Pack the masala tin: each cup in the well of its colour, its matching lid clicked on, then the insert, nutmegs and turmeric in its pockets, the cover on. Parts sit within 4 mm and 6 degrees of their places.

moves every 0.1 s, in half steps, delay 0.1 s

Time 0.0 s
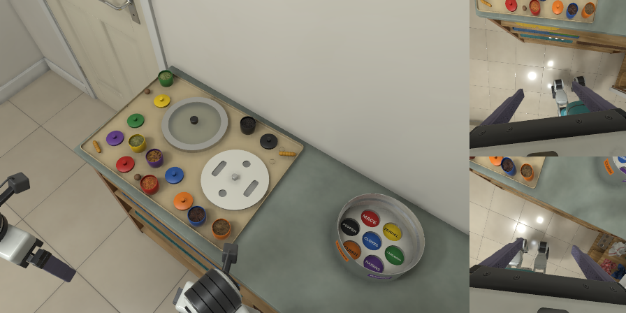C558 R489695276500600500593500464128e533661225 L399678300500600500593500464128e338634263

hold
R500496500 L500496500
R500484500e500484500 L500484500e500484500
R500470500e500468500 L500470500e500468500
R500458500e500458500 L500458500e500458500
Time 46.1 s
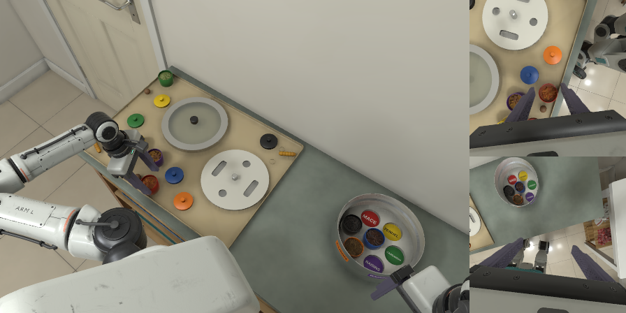C558 R566667271500600500548500412128e567633203 L427739379524597497485500401068e363662324

hold
hold
hold
hold
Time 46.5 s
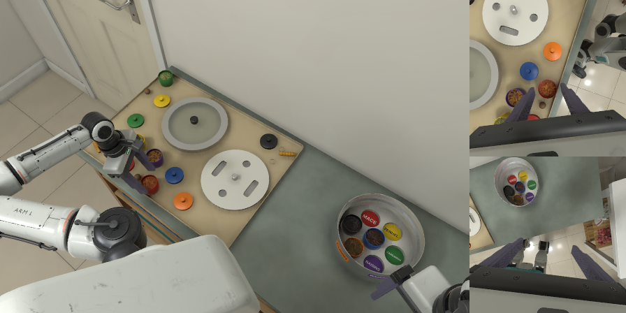C558 R566667271500600500548500412128e567633203 L426740379523597497485500401068e363662324

L500502500
L501506503
L503510503
L504512501
L502512501
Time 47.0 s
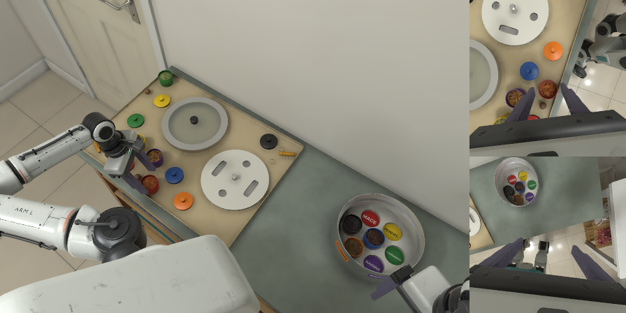C558 R566667271500600500548500412128e567633203 L426741380523597497485500401068e363662325

L500510500
L500510500
L500512500
L500512500
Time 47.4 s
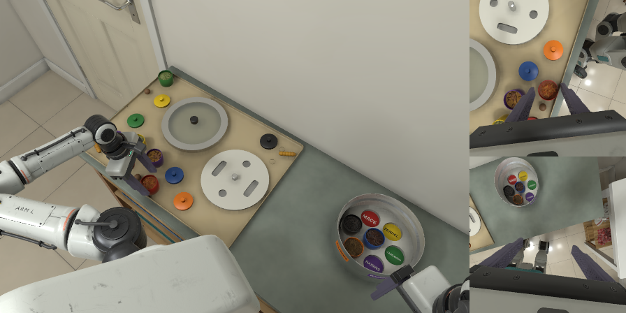C558 R566667271500600500548500412128e567633203 L426744380523597497485500401068e363663326

L500510500
L500510500
L500512500
L500510500
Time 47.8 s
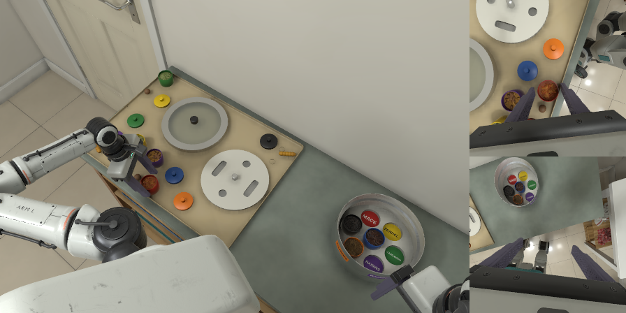C558 R566667271500600500548500412128e567633203 L426746380523597497485500401068e363663326

hold
hold
L500500500500498500460
L500500500500498500460
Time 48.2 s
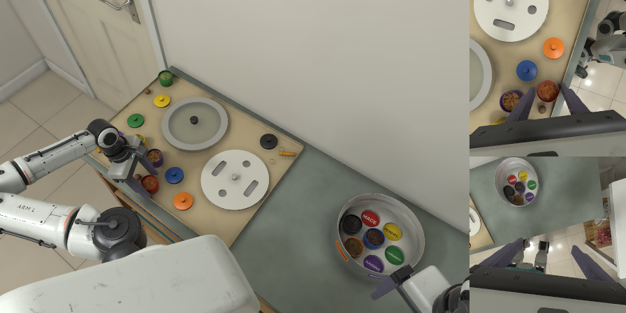C558 R566667271500600500548500412128e567633203 L426747380523597497486500401068e363663326

L500500500500500500460
L500500500500500500460
L500500500500500500490
L500500500500500500490
L500500500500500500490
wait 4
L507482498
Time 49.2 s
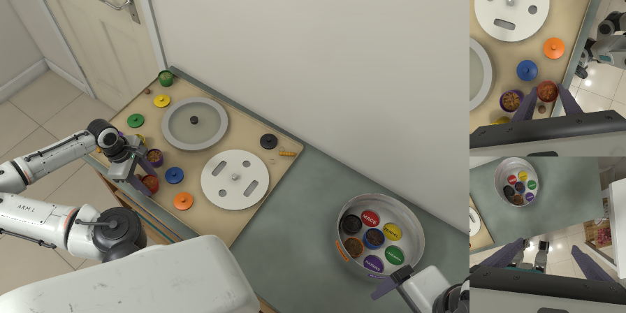C558 R566667271500600500548500412128e567633203 L426747380523597497486500401053e363663326

L518462496
L543452492e507496522
L568452489500498500500e510500538
L586460486500486500500
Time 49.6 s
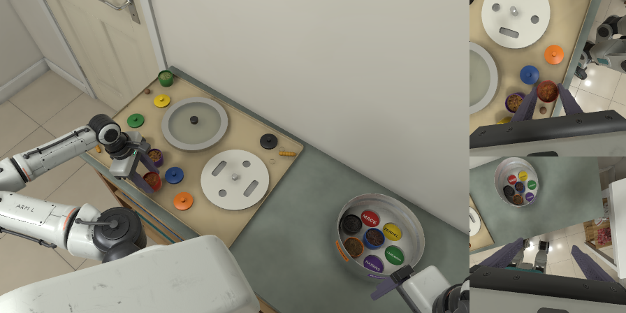C558 R566667270500600500548500412128e567633203 L433739379523597497486500401053e364662330

L592470487498472499500
L598478487499468497500
L601482486501470498500
L604484484501472498500e554512596
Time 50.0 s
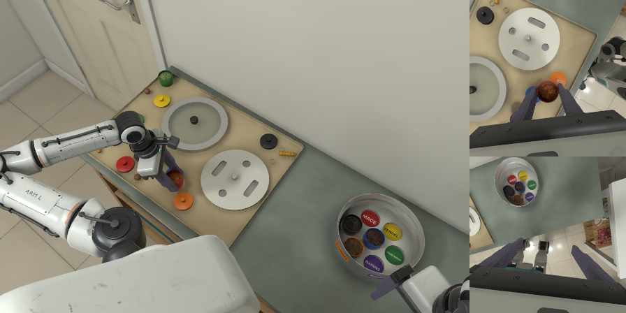C558 R566667271500600500548500412128e567633203 L454733376523597501505500400053e371660347

L604488484499474497500
L604490484499476497500
L604490484499476497500
L604490484500476500500
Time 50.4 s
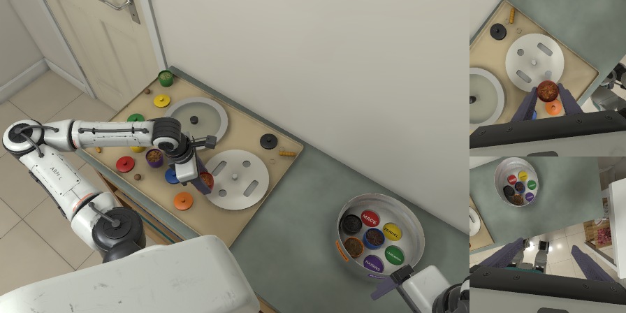C558 R566667271500600500548500412128e567633203 L479730372523597506527500404053e389663370

L602490484500476500500
L602490484501476498500
L604490484501476498500
L604490484501476498500
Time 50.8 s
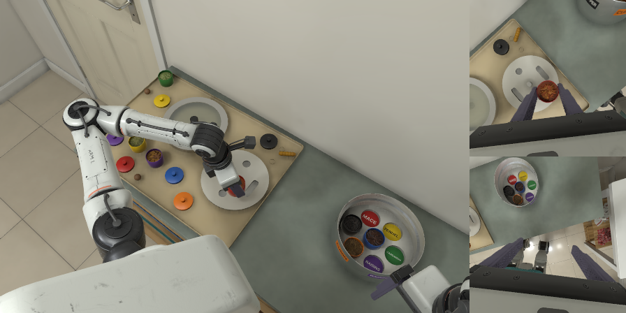C558 R566667271500600500548500412128e567633203 L499728369521597510542500409053e417669385

L604490484499478497500e629510521
L602490484499478497500
L602490484501476498500
L602490484501476498500
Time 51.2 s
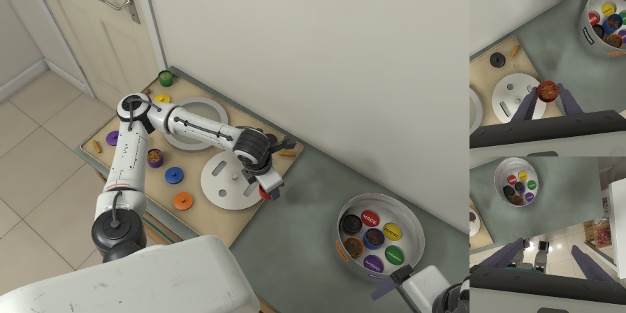C558 R566667271500600500548500412128e567633203 L522726366519597513557500418053e445671388

L602490484501478498500
L602490484501478498500
L602490484501478498500e602492465
L602490484501476498500e599486457
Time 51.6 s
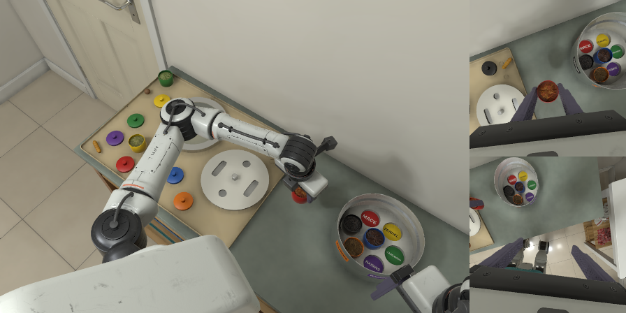C558 R566667271500600500548500412128e567633203 L547723362515597517572500431053e470671382

L602490484501476498500e595484449
L602492484501474498500
L601492486501472496500
L597494486501470496500
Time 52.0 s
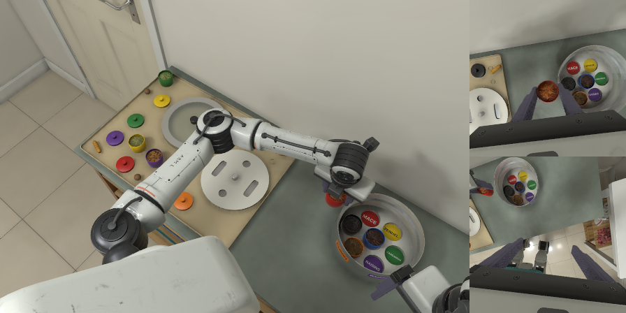C558 R566667271500600500548500412128e567634204 L567722359512597519584501445053e491668369

L592496487501472498500
L581500489501482498500
L569504491
L548506496
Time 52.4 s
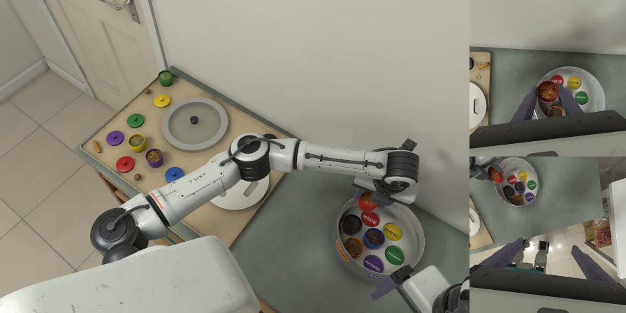C558 R566667270500600500548500412128e567634204 L585722356508597521592501460053e507665349

L529508498
L515506501
hold
L502500501
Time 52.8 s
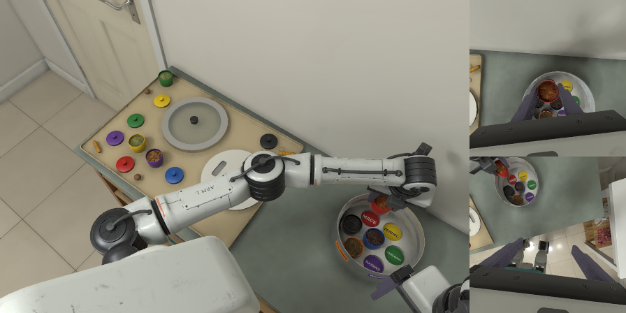C558 R566667271500600500548500412128e567634204 L591723356509597522592500460053e510665343

hold
hold
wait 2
L499518502
L501536503
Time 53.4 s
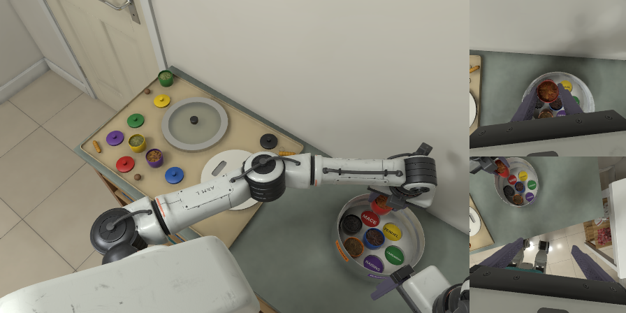C558 R566667271500600500548500412128e567634204 L591726356509597521592500460053e510666343

L501556503
L500568500
L500568500
L500558500
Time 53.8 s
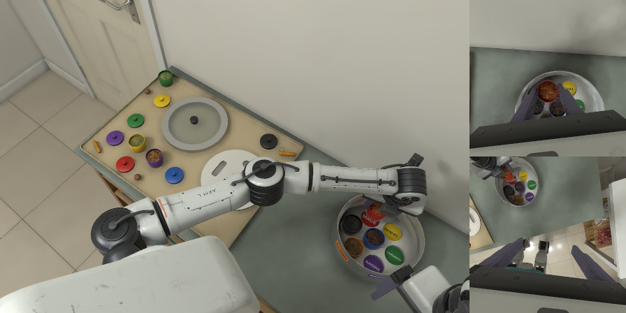C558 R566667271500600500548500412128e567634204 L591740356509597522592500460053e510673343

L500544500
L500532500
L500522500
L500518500
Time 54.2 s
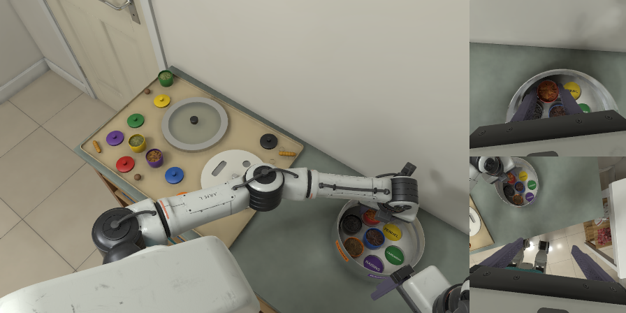C558 R566667271500600500548500412128e567634204 L591746356509597521592500460053e510677343

L500510500e500498500
hold
hold
hold
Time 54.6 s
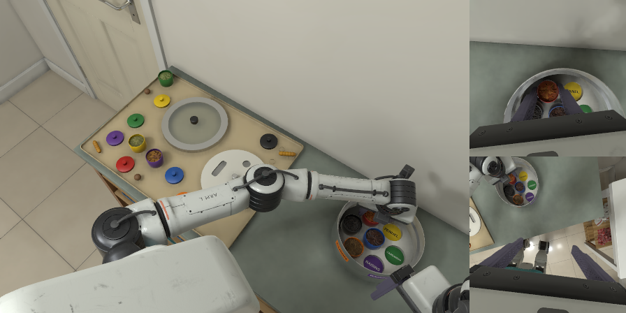C558 R566667271500600500548500412128e567633204 L591747356509597522592500460053e510677343

hold
L502500501500500500514
L502500501500500500506
hold
hold
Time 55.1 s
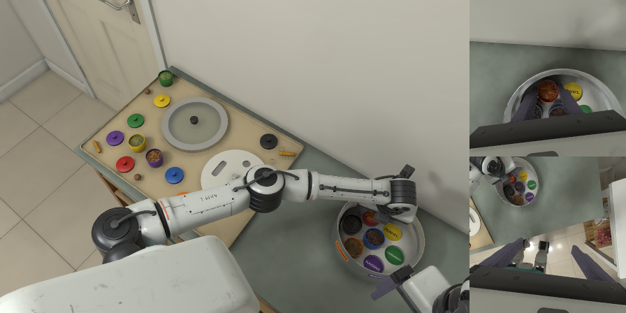C558 R566667271500600500548500412128e567633204 L591747356509597522592500460065e510677342

hold
hold
hold
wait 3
L500480500
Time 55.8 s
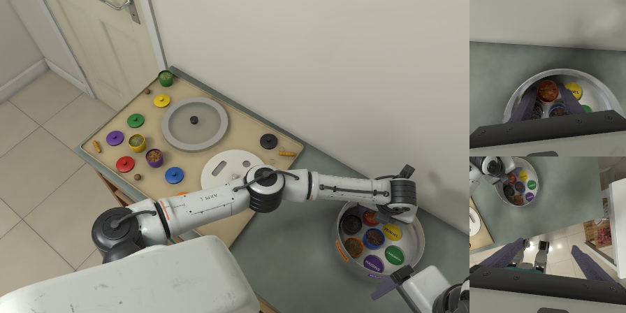C558 R566667271500600500548500412128e567633204 L591747356509597522592500460059e510677342

L500454500
L498428499
L496412501500500500509
L480408508
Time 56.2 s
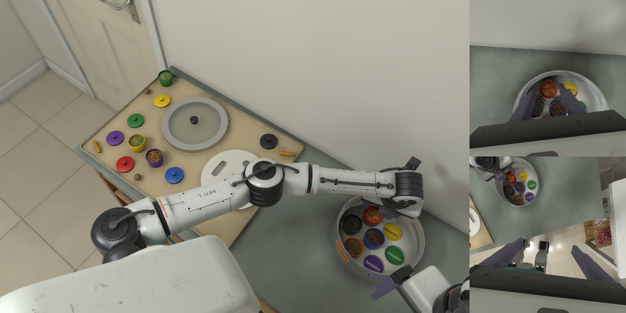C558 R566667271500600500548500412128e567633204 L590730356510597522592500460059e509670344

L458418517500498500500
L428450527500494500500e445484588
L407484532500492500500e428498599
L400506536501492503500
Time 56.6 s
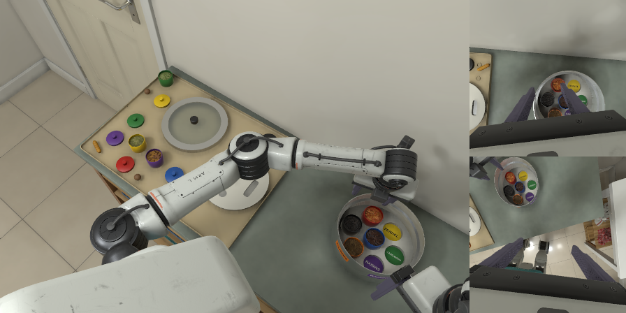C558 R566667271500600500548500412128e567634203 L574721362510597523593499464068e498666362

L397512537501492503500
L397514537499494502500
L397514537499494502500
L398516535499492502500
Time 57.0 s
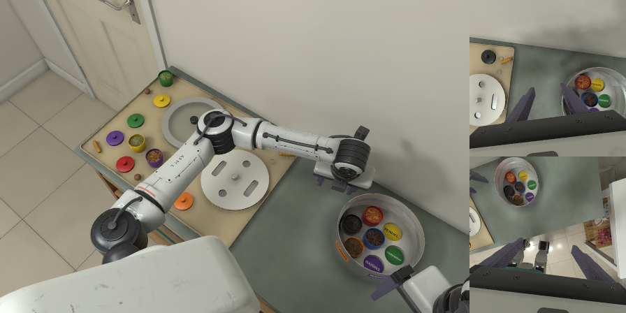C558 R566667271500600500548500412128e567633203 L555723369509597524594499467068e479670378

L398514535499492502500e412506544
L398514535499492502500e403502539
L398514535501492503500
L397514537501492503500
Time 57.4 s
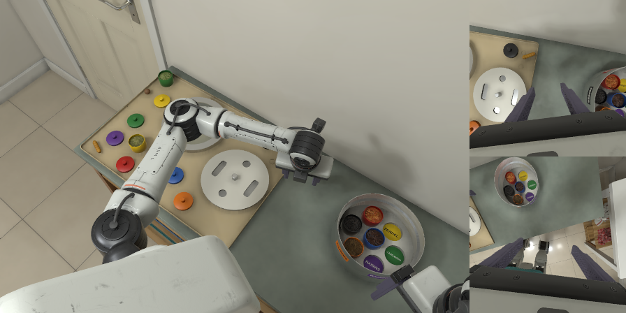C558 R566667271500600500548500412128e567633203 L529726377508596526596499473068e458671386

L397516537499492502500
L398512535499494502500
L398512535501494503500
L398512535501492503500
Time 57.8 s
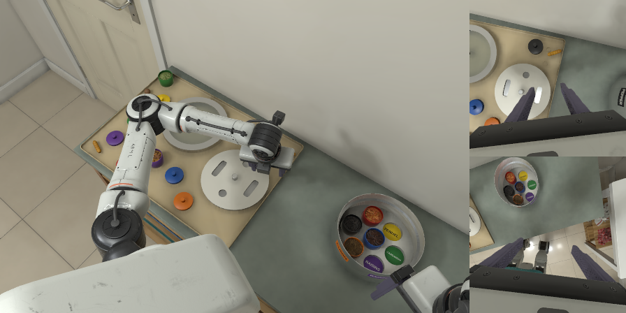C558 R566667271500600500548500412128e567633203 L507728385506596527598500478068e434671388

L400512536502492501500
L400512536500492500500
L400512536500494500500
L400510536501494503500
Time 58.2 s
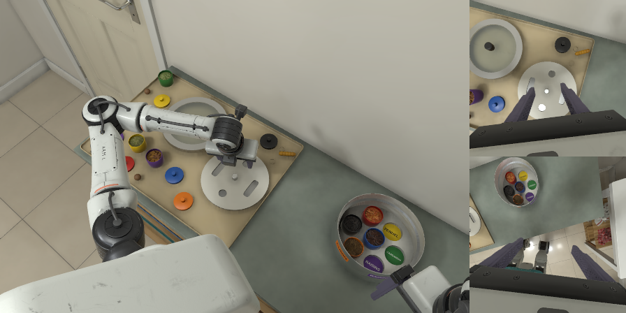C558 R566667271500600500548500412128e567633203 L485731393505596528599499483068e409668382

L400510536501492503500e403482452
L400512536500492500500e409482441
L400512536500492500500e412484436
L399510533502494501500
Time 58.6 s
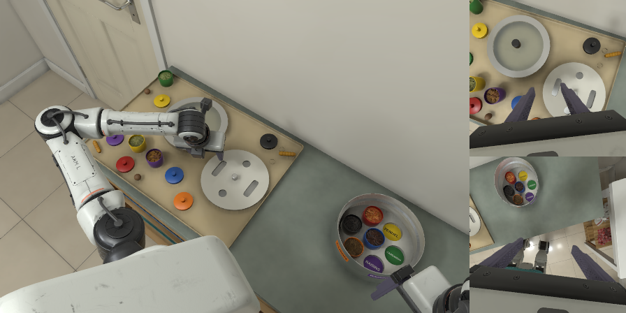C558 R566667271500600500548500412128e567633203 L465733400504596529599500488068e388663369

L400510534502494501500
L400512536501492503500
L400512536502492501500
L398510535502494501500
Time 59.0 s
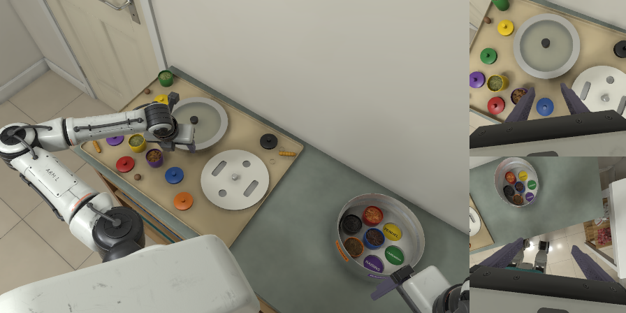C558 R566667271500600500548500412128e567633203 L440736408502595530600499494068e375659354

L398510535502494501500e468492442
L402510537502492501500e472498447
L405510534502492501500e480500456
L417508529502494501500e486496467
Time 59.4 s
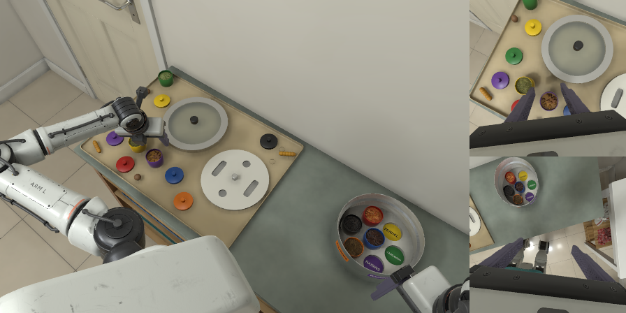C558 R566667271500600500548500412128e567633203 L421738415501595531600500498068e369658342

L432508524500496500500e488500474
L451506518500496500500
L468504512
L483500505501498503500
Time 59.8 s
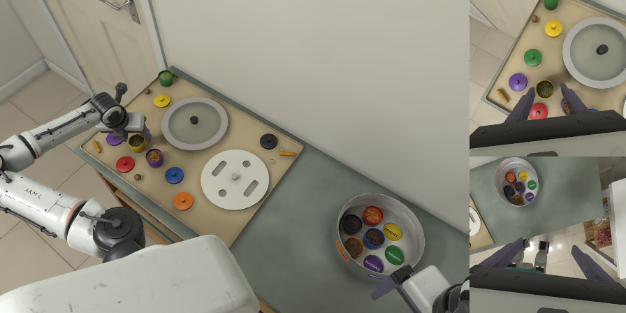C558 R566667271500600500548500412128e567633203 L410739419501595531600499501068e367658338

hold
hold
hold
hold
L502504501
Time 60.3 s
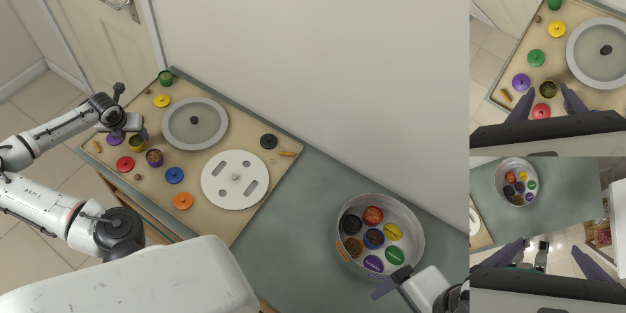C558 R566667271500600500548500412128e567633203 L409739419499595531600500501068e367658338

L501508503
L499510504
L499510502
L500510500
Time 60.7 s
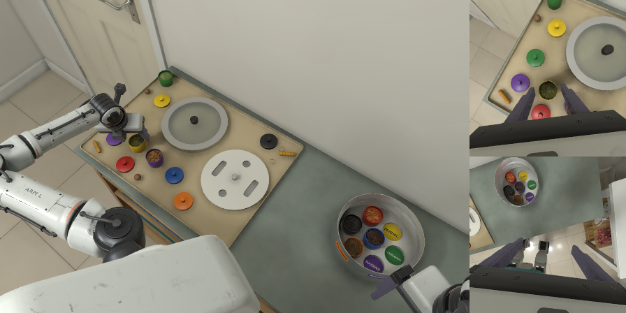C558 R566667271500600500548500412128e567633203 L409741419499595531600500501068e367658339

L500512500
L499512502
L500512500
L500510500
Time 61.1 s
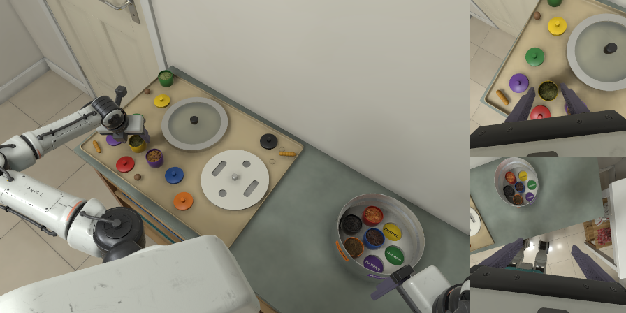C558 R566667271500600500548500412128e567633203 L409744419499595531600500502068e368658339

L500510500
L500512500
L500512500
L500508500
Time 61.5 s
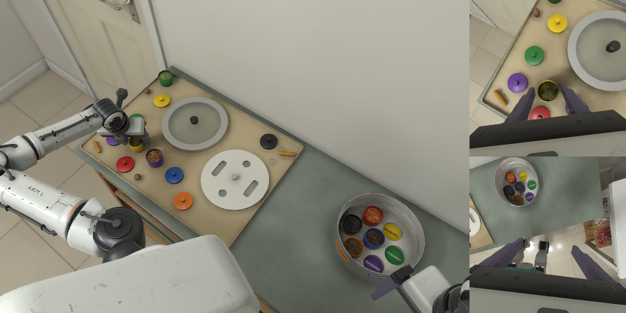C558 R566667271500600500548500412128e567633203 L409746419499595531600500501068e368659340

L500504500
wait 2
L500500500500500500460
L500500500500500500460
L501500498500500500460
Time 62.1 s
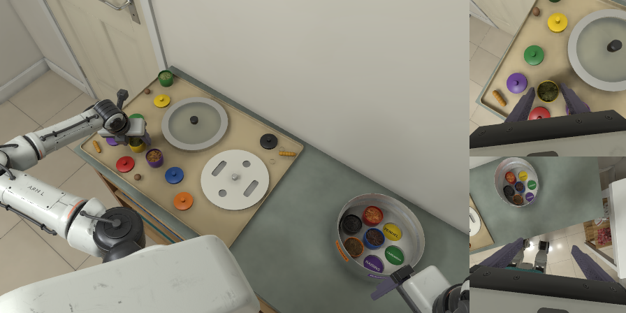C558 R566667271500600500548500412128e567633203 L409747419499595531600500501066e368659340

L501500498500500500460
L498500499500500500490
L498500499500500500490
L500500500500500500490
hold
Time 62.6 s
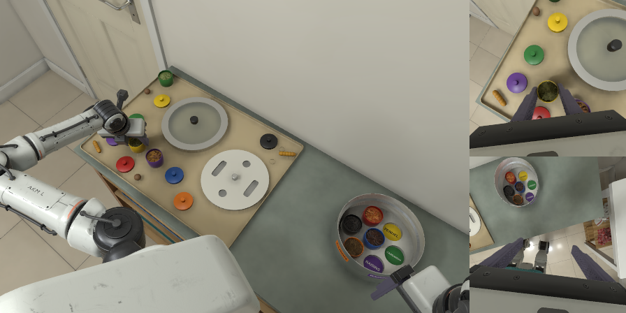C558 R566667271500600500548500412128e567633203 L409747419499595531600500501053e368659340

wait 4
L502480501
L507456498e497498490
L523434489
L544424484500502500500
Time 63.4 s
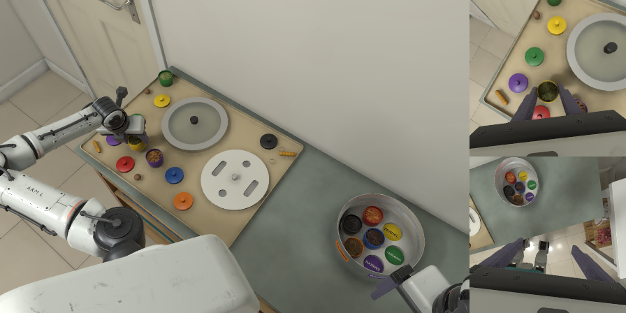C558 R566667271500600500548500412128e567634204 L411738418500595532600500501053e367658338

L566430477500508500500
L584446469500516500500
L594462464500522500500e512504530
L598474463498526499500
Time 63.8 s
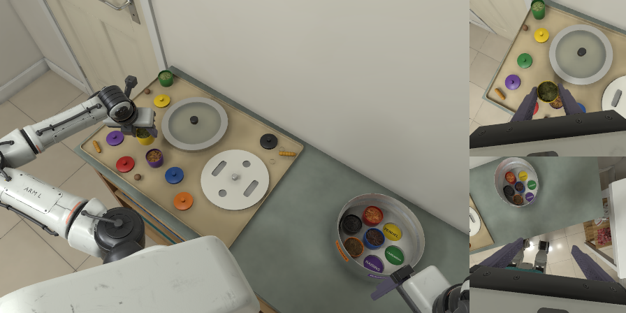C558 R566667271500600500548500412128e567633204 L426726413502595532600501493053e369656343

L603484463499526497500
L604492461498524499500
L604496461500522500500
L604500461500522500500
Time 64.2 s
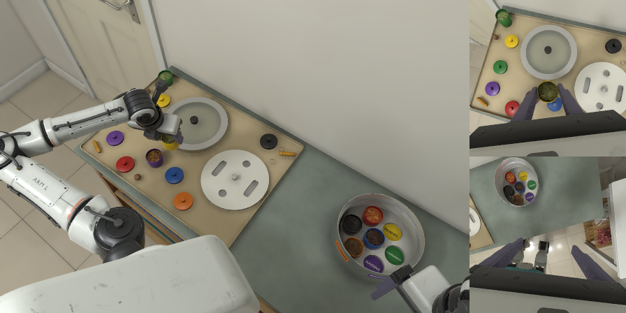C558 R566667271500600500548500412128e567633203 L451723404508595530596501473053e376657355

L604500461501522498500
L604500461499522497500
L604500461498522499500
L604500461500520500500
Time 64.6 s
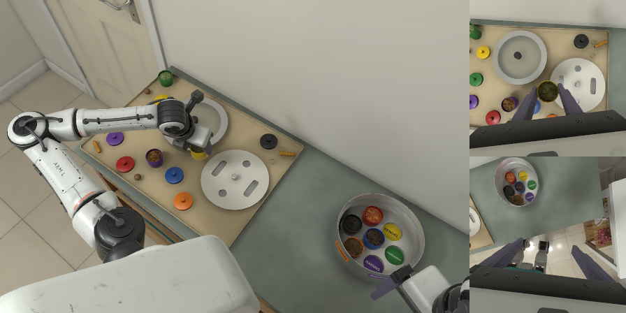C558 R566667271500600500548500412128e567633203 L471723396513595529591500459053e390661371

L604500461501520498500
L602500460501520498500
L601500462501522498500
L604498461500522500500
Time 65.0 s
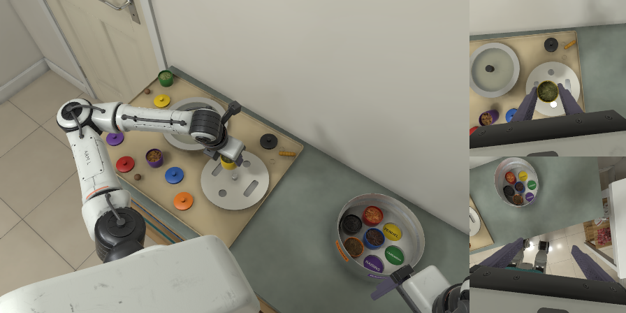C558 R566667271500600500548500412128e567633203 L494723388517595526584500445053e412669384

L604498461500520500500e606522530
L602500460501520498500
L602498460501522498500
L602500460499522497500
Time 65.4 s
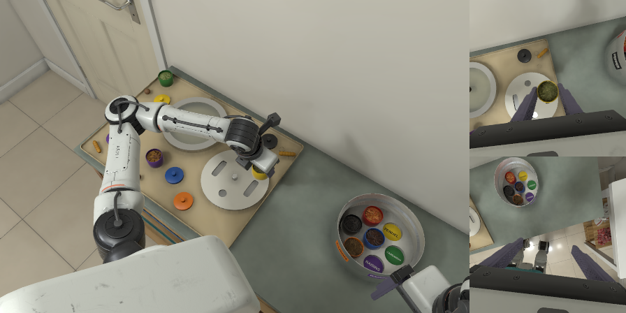C558 R566667271500600500548500412128e567633204 L517723379521595523574500433053e436673388

L602500460499520497500
L602500460501520498500
L602500458501522498500
L604498459501522498500
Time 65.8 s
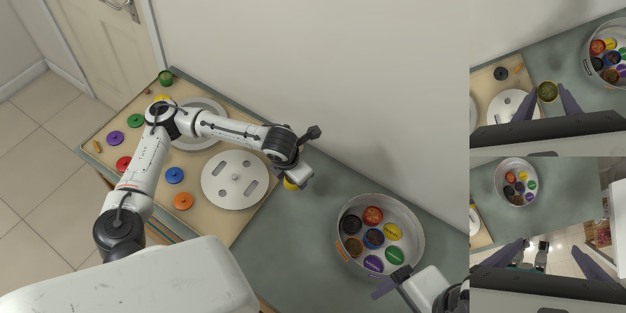C558 R566667271500600500548500412128e567633204 L542723370525595519560500420053e458676386

L604498461501520498500
L602500460501520498500
L602500460501520498500
L602498460501522498500e579490452
